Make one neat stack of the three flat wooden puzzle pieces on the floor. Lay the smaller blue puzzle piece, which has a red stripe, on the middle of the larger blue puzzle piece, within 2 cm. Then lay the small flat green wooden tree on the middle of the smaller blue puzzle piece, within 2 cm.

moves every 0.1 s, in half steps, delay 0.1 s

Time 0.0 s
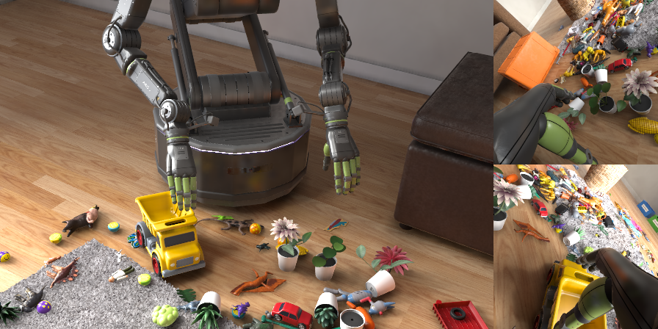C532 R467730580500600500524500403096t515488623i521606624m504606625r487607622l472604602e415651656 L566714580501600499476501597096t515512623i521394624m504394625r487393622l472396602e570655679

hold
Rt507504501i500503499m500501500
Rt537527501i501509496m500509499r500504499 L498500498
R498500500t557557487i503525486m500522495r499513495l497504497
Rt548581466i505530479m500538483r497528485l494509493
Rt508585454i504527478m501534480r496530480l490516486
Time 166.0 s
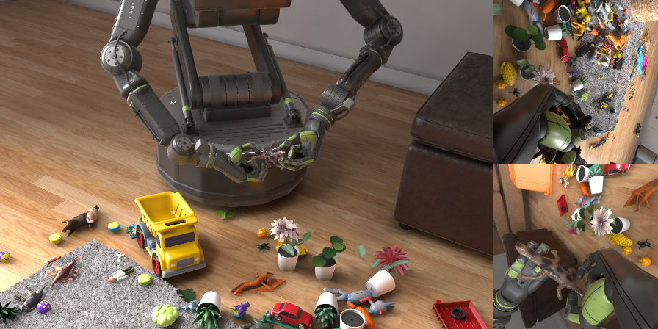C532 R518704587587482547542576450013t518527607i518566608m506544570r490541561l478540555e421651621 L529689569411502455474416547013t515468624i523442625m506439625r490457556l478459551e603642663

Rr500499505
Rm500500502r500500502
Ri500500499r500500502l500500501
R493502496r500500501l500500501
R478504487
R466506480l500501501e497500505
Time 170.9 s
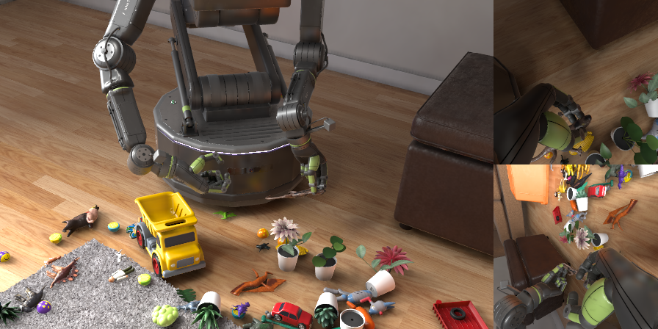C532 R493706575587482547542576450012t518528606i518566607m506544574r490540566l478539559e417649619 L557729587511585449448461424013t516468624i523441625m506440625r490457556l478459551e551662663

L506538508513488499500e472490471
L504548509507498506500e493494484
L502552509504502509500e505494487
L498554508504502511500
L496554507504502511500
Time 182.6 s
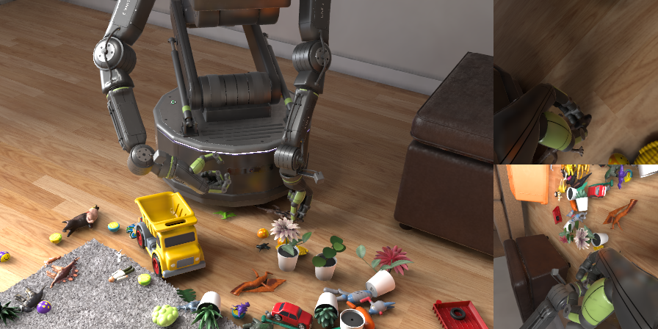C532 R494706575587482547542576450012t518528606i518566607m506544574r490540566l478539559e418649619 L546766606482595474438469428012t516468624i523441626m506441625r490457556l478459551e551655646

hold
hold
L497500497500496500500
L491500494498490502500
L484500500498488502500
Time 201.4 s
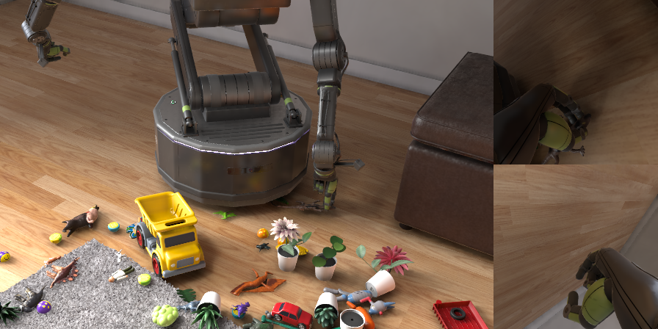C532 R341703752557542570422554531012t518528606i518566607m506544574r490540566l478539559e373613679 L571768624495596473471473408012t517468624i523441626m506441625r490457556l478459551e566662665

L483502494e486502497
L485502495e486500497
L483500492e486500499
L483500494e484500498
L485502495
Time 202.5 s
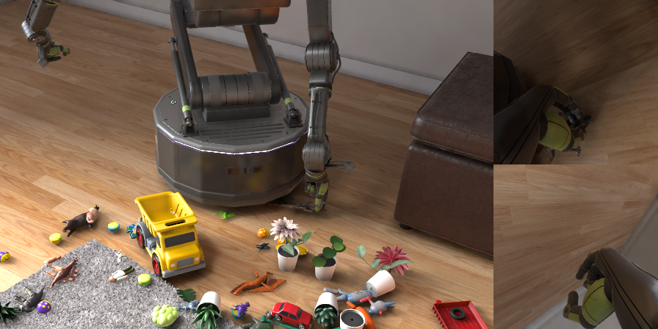C532 R341703752557542570422554531012t518528606i518566607m506544574r490540566l478539559e373613679 L564769622494596473468472409012t514468624i524442625m506440626r490457556l478459551e560662663

L471494475498516500500
L470496477500518498500
L471498481500520498500t503479493i498511496m500510496
L473498484498520500500
L475498484498520500500
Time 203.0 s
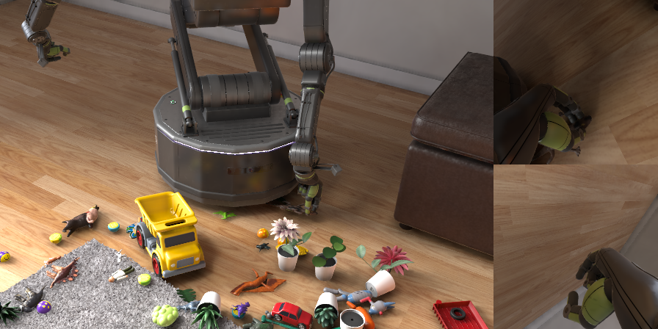C532 R341703752557542570422554531012t518528606i518566607m506544574r490540566l478539559e373613679 L556768616491596473453472416012t515468624i524442625m507440626r490457556l478459551e555661659

L474498486500522500500
L474498486500522500500
L476500488500522500500
L478500489500520500500e492496488
L480500489500518500500e499494487
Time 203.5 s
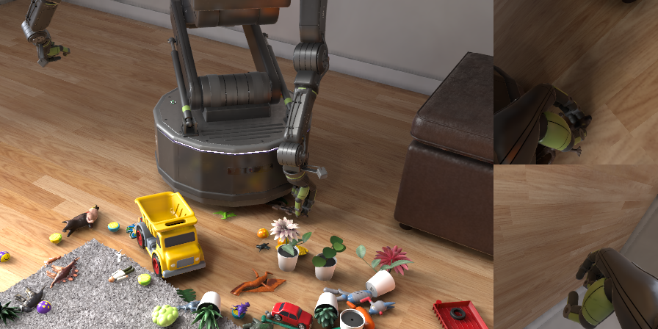C532 R341703752557542570422554531012t518528606i518566607m506544574r490540566l478539559e373613679 L549767613486596475437472428012t515468624i524442625m507440625r490457556l478459551e552660657

L484500490498518498500e500496490
L483500492498518500500e501498494
L487500493500518500500e501498496
L490500492500518500500e501498496
L491500494500516500500e501498496
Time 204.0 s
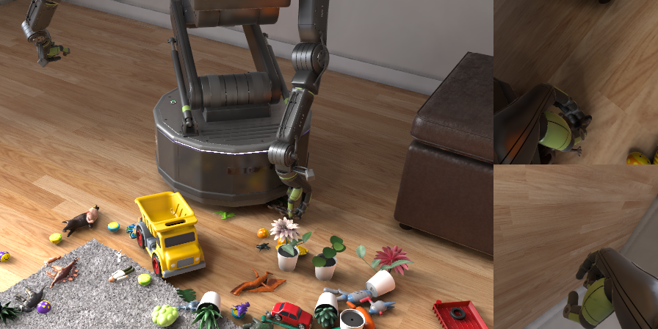C532 R341703752557542570422554531012t518528606i518566607m506544574r490540566l478539559e373613679 L545767611483596477425472440012t515468624i524442626m507441625r490457556l478459551e551659654

L493500494500514500500e501498496
L495502495498512500500e501498496
L497502493498510500500
L499502496500506500500
hold
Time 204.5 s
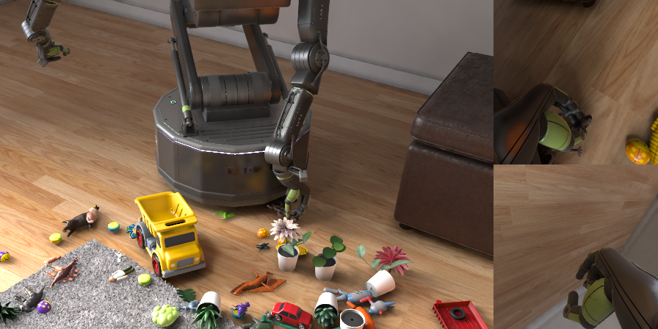C532 R341703752557542570422554531012t518528606i518566607m506544574r490540566l478539559e373613680 L543767609481596479419472449012t515468624i524442626m507441625r490457556l478459551e551659653

L500500500
hold
L502500500
L505500497
L506502493
L506500491
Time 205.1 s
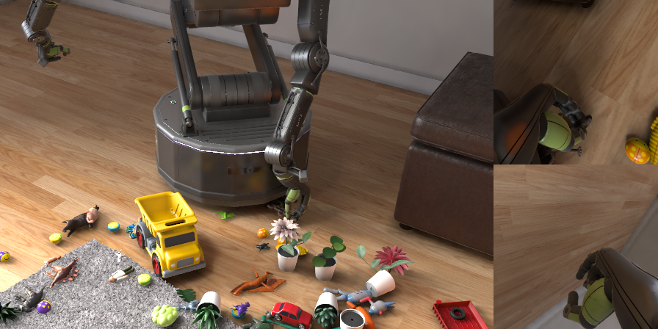C532 R341703752557542570422554531012t518528606i518566607m506544574r490540566l478539559e373613680 L544767609481596479419472449012t515468624i524442626m507441625r490457556l478459551e551658652

L504498491498500500500e506496491
L504498491e508496490
L506500491498500500500e506498493
L506498493e505498495
L504498493498500500500e505498495
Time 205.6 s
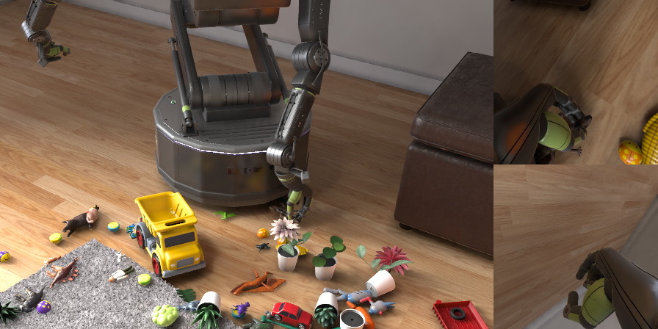C532 R341703752557542570422554531012t518528606i518566607m506544574r490540566l478539559e373613679 L545767607481596477419472449012t515468624i524442626m507441625r490457556l478459551e552657650

L504498491
L506498493
L504498491498498500500
L504498491
L502498492
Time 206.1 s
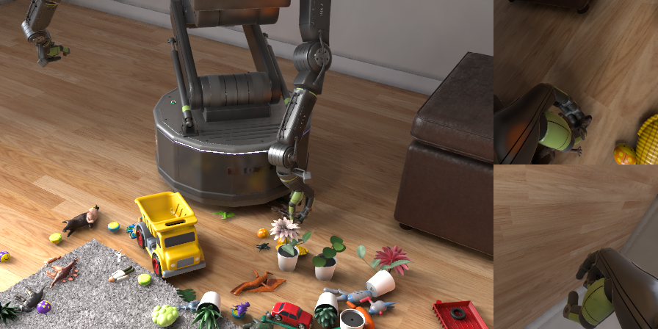C532 R341703752557542570422554531012t518528606i518566607m506544574r490540566l478539559e373613679 L546766605482595476419472449012t515468624i524442626m507441625r490457556l478459551e552657649

L504498493498500500500
hold
hold
Lt503478492m499509496
hold
L502500500
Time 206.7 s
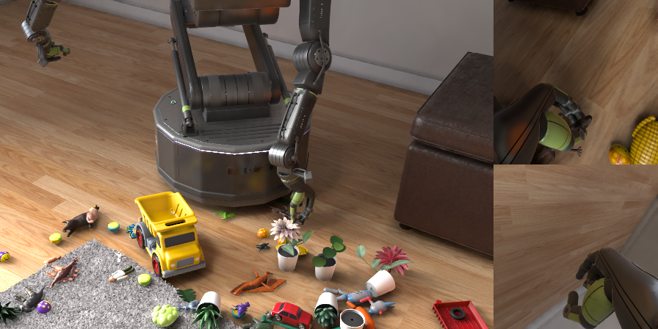C532 R341703752557542570422554531012t518528606i518566607m506544574r490540566l478539559e373613679 L547766603482595475419472449012t515468624i524442626m506441625r490457556l478459551e552657648

L512500501500494500500
L522500503500488500500
L528500504500484500500
L530500505500484500500
L530498505500484498500
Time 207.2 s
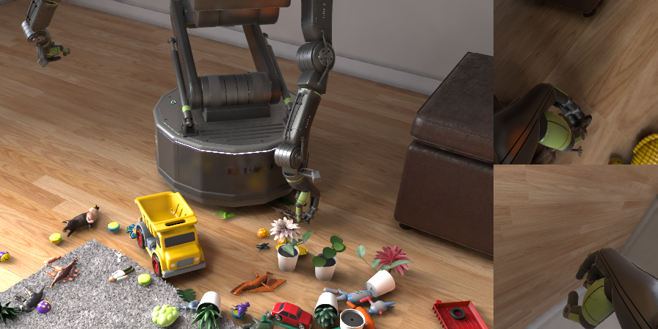C532 R341703752557542570422554531012t518528606i518566607m506544574r490540566l478539559e373613679 L553766604485595473425472441012t516468624i524442626m506441625r490457556l478459551e555657649

L528498504500484498500
L526500502500484500500
L530500503500484500500
L528498504498486498500
L528498504498486498500
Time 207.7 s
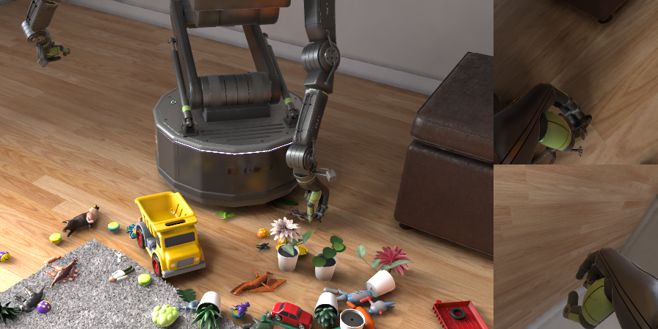C532 R341703752557542570422554531012t518528606i518566607m506544574r490540566l478539559e373613679 L561765605491595471434473430012t516468624i524442626m506441625r490457556l478459551e559657649

L526498504500488498500
L528498504500490498500
L528498504498490498500
L528498504499490496500
L528496504501490496500
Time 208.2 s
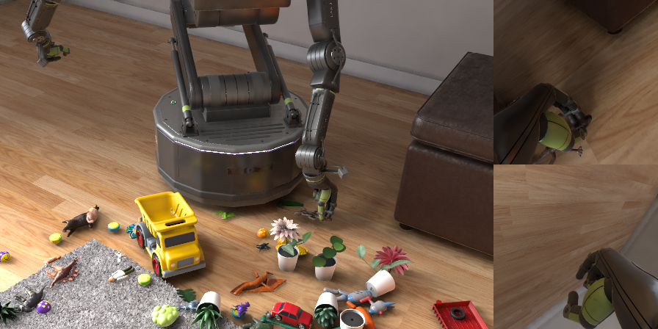C532 R341703752557542570422554531012t518528606i518566607m506544574r490540566l478539559e373613680 L569765606497595470441474423012t516468624i524442626m506441625r490457556l478459551e563657650

L528496504500490498500
L527496506498490498500
L525496506498490498500
L528496504499492496500
L527496506499492496500
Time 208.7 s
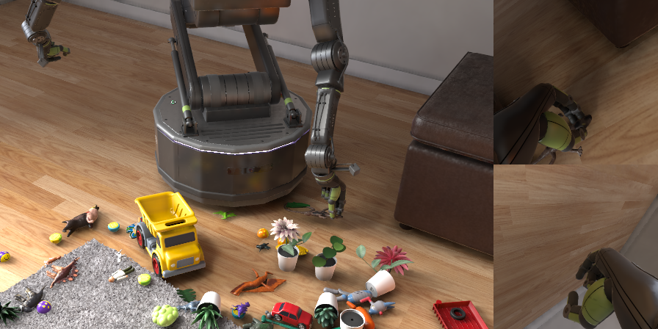C532 R341703752557542570422554531012t518528606i518566607m506544574r490540566l478539559e373613680 L577763608502595469448475418012t516468624i524442626m506441625r490457556l478459551e566657653

L525496508499492496500
L527494508497494495500
L525494508497494497500
L523496505498494498500
L514498503498496498500
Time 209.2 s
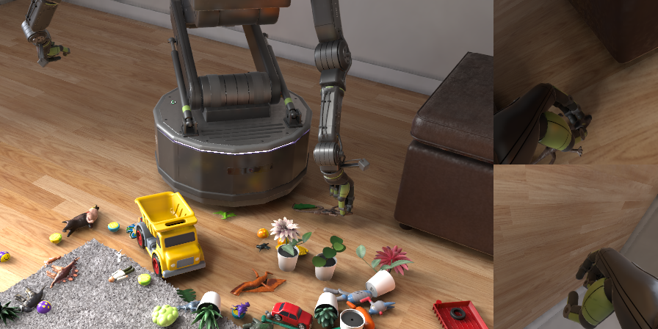C532 R341703752557542570422554531012t518528606i518566607m506544574r490540566l478539559e373613680 L584762610507594468453475416012t516468624i524442626m506441625r490457556l478459551e568659657

hold
L500500500
hold
L500500498t501478492
hold
L506498499500500498500
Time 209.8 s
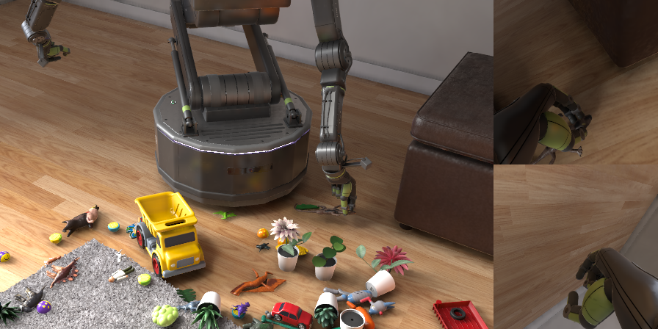C532 R341703752557542570422554531012t518528606i518566607m506544574r490540566l478539559e373613680 L584761610508594467453475415012t516468624i524442626m506441625r490457556l478459551e568659658

L515496499501500496500
L521494499501500494500
L525492499500500492500
L525492499500502492500
L522492501501502494500
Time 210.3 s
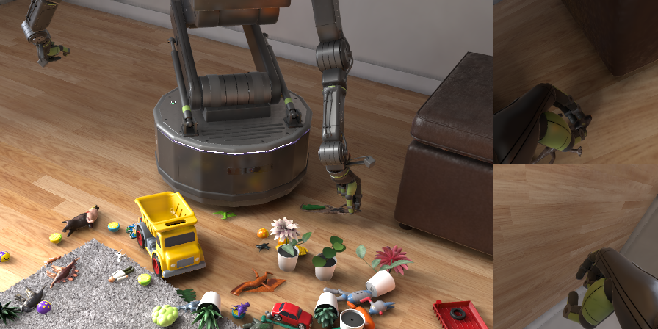C532 R341703752557542570422554531012t518528606i518566607m506544574r490540566l478539559e373613680 L590760610513594468451478415012t515468624i524442626m506441625r490457556l478459551e569659658

L525490499499500494500
L524490501498500491500
L522490501496500491500
L522490501496500491500
L524490501498500491500
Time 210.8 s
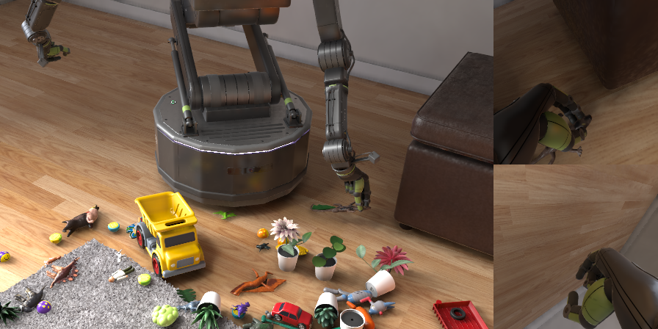C532 R341703752557542570422554531012t518528606i518566607m506544574r490540566l478539559e373613680 L597757610520592466450480416012t515468624i524442626m506441625r490457556l478459551e570660662

L524490501498502491500
L524490501496502491500
L522490501496500491500
L522488501497500493500
L522490503497500493500
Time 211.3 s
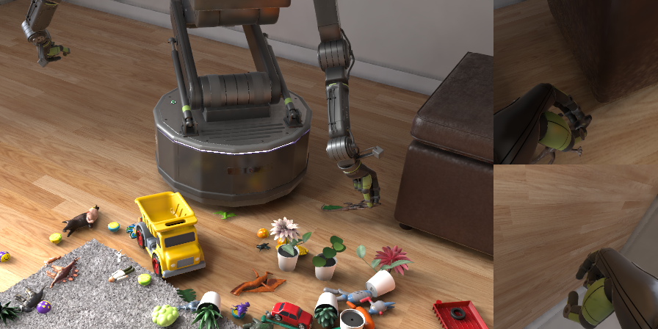C532 R341703752557542570422554531012t518528606i518566607m506544574r490540566l478539559e373613680 L604753610527589463447482417012t515468624i524442626m506441625r490457556l478459551e570661665

L518492502497500493500
L510496500
hold
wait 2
Rt500500501i499501502m500500501
Rt500494509i499509511m499501512
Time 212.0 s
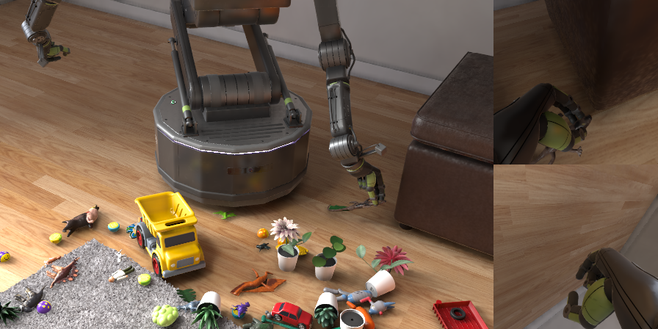C532 R341703752557542570422554531012t518528606i517566608m506544574r490540566l478539559e373613680 L606752611530588462447482417012t515468624i524442626m506441625r490457556l478459551e571661666

Rt500480517i499523517m498514535
Rt499468515i503532513m499537546
Rt498469507i506527504m499557535
Ri506514499m501547514
Rt498491498i504505499m502527501
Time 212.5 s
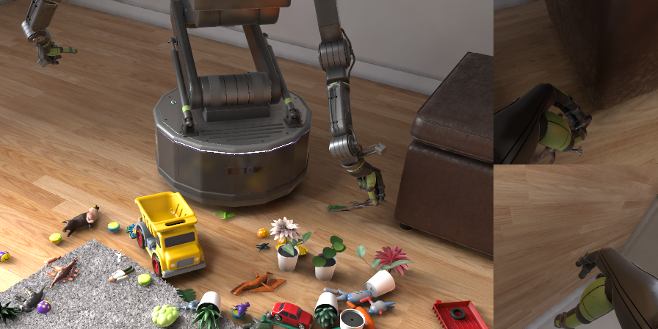C532 R341703752557542570422554531095t516491624i522604625m505597626r490540566l478539559e373613680 L606752611530588462447482417012t515468624i524442626m506441625r490457556l478459551e571661666

Rt499497499i502502500
Rm501503500
hold
R505502489498500498500t500517501i500488501m500487500 L498500502
R510512465495500495500m500488500 L493496505
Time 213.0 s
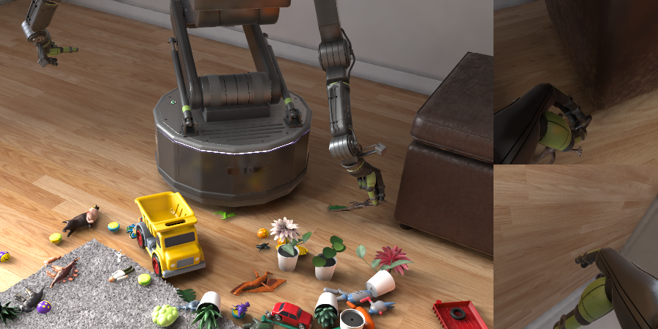C532 R341703752558542570422555531095t515492624i524602625m506603625r490540566l478539559e373613679 L606752611530588462447482417012t515468624i524442626m506441625r490457556l478459551e571661666

R516524440491498494500t500514500i500488500m500488500e491500467 L490490506
R522532423488498491500t499513500i500489500m500488500e492500461 L490486506e495506523
R526536412486500489500t499515500i500488500m500488500e494500464 L491478502
R529536408487500487500t500515500i500488500m500488500 L488468499
R529532406487498487500t500511500i500488500m500488500 L487462495500502500500
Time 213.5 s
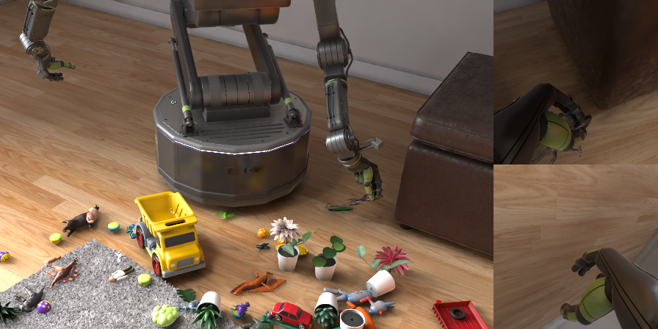C532 R347713730561544566428565524049t515518624i523581625m506582625r490540566l478539559e371613669 L603746612530588462447482417012t515468624i524442626m506441625r490457556l478459551e570662672

R530530404487498487500t500507500i500488500m500488500 L483464492498504502500
R532528403485500486500t500501500i500495500m500495500 L482468488492508506500
R534524403485500486500t500502500i500495500m500495500 L480472487489514512500e497506542
R534520403485498486500i500498500m500498500r500500499 L480468487487518513500e489506549
R537520402485498486500t501507499i500496499m500496499r500500497l501500498 L479466485485518513500e486504546
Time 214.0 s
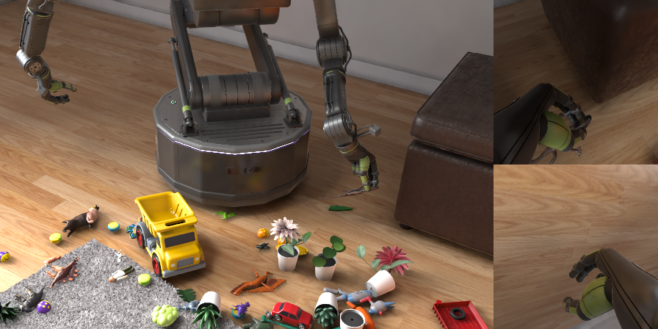C532 R356721704566545561437576513030t515524624i523569626m506570625r490540566l478539559e370612661 L598737609519586453440472425012t515468624i524442626m506441625r490457556l478459551e570663682

R540516404485498486500t500501500i500498500m500499500r499500500l501500500 L479464483485518513500e493502541
R544512405485498486500i501500500m500499500r500500501l500500501 L476462480484520515500e502500537
R546508406485500484500i500501500 L474460480484520515500e511496533
R546506406485500484500 L472460479484520515500
R549506409485498484500 L470464479484520515500
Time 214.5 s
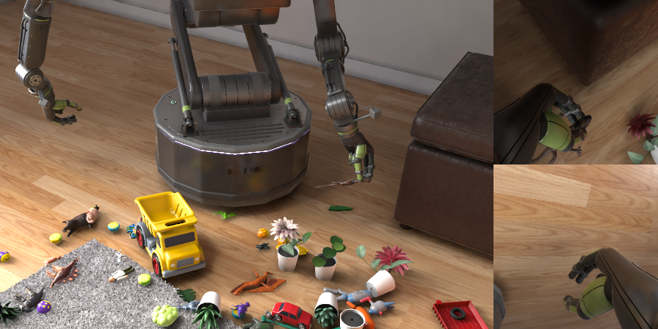C532 R368725677571543555448585500028t515526624i524568625m506568625r490540566l478539560e370611654 L590726603498579439433454442012t515468624i524442626m506441626r490457556l478459551e570663692

R551502409485498484500 L470466479485520513500
R553500409485498484500 L468468478485520513500
R557498412485498484500 L468472480484520515500
R561496413485498484500 L468474480484518515500
R561492413486498482500e506506483 L468474478484518515500t503479493m500510495
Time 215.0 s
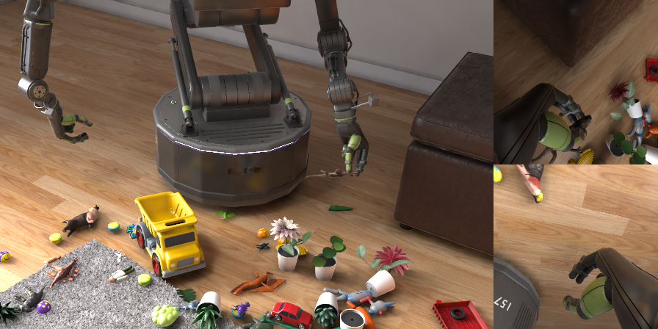C532 R383725652576540551461591486028t515526624i523568625m506568625r490540566l478539560e370612650 L580717597476568430431438463012t515468624i524442626m506440626r490457556l478459551e573662696

R562492416486498482500e506512481 L466478478484520515500
R566490418486498482500 L464478478484520515500
R569488421486498480500 L464480479486520515500e522492503
R569486423486498480500 L464480479484520515500
R571484424486498480500 L464478478484520515500
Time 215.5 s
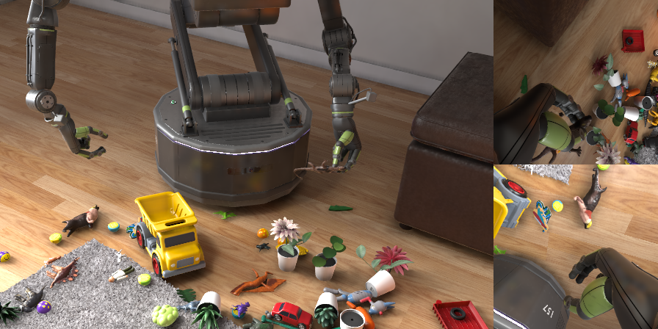C532 R402723629581533548479594473028t515526624i523568625m506568625r490540566l478539560e373616646 L569710591455553428435425486012t515468624i524442625m507441625r490457556l478459551e578660698

R572482424486498480500 L462480477484520515500
R574482426486498480500 L465480476485520513500
R576480429486498480500 L464480478485520513500
R577480431488498481500 L462480477484520515500
R580478434488498481500 L462482477486520515500
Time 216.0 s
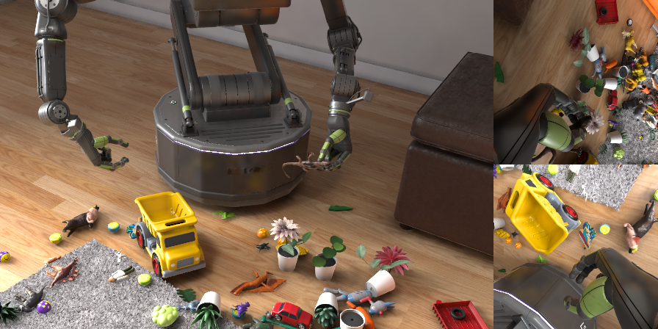C532 R422718609586523547497592460028t515526624i523568625m506568625r490540566l478539560e377624642 L557704585435535432445417509012t515468624i524442625m507441625r490457556l478459551e581659695

R582478436488498481500e526530475 L465480476486520515500e525492479
R583478439490498479500 L463478475484520515500t504478492i498510496e524492477
R585480441492498482500 L462480477484518515500e520494476
R590484446494498482500 L462480477484518515500
R593484453497496485500 L463480475485520513500
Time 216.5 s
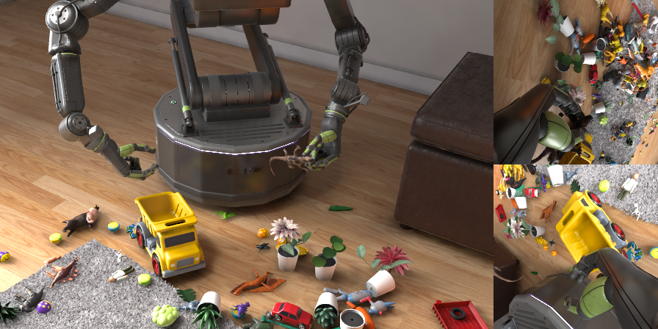C532 R446712592588511547515587452028t515526624i523568625m506568625r490540566l478539560e386634635 L546697579420516442461413530012t516468624i523442625m507441625r490457556l478459551e587657689

R596486458499496485500 L463480475485520513500
R597488460501496486500 L463480475486520515500
R601490463503496488500 L463480475486520515500
R600490465503496488500 L463480475485520513500
R600490467503496486500 L462480477485518513500
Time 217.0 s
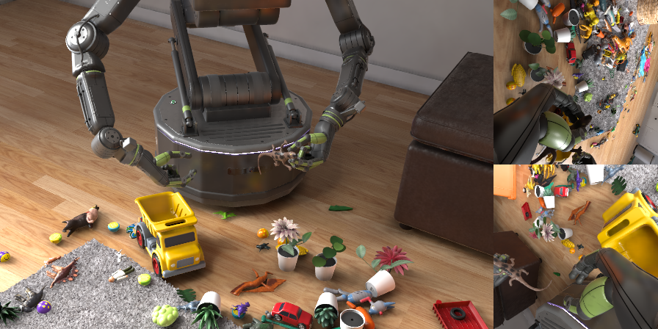C532 R473709581586499551528584454028t515526624i523568625m506568625r490540566l478539560e402644625 L535691572410497457480415548012t516468624i523442625m507441625r490457556l478459551e588657679

R596490474503496488500e568520462 L466482480487516511500
R589490487502496490500e556514470 L475486484490512508500
R576490501504496493500 L486490491494508507500
R566490515503496497500
R560490524502496498500 L500498500
